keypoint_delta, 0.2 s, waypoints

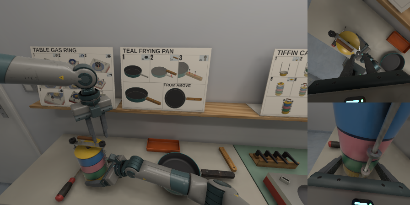R -298 636 419, -84 49 23, 27 0 96, 115. L -224 381 407, 0 100 0, 78 0 62, 35. Base. Head 5 28. Camera 662, 0 47 88, 100 0 0

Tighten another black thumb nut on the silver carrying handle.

R499500500504500510498501490 L500518500496500505504500496 B500500500
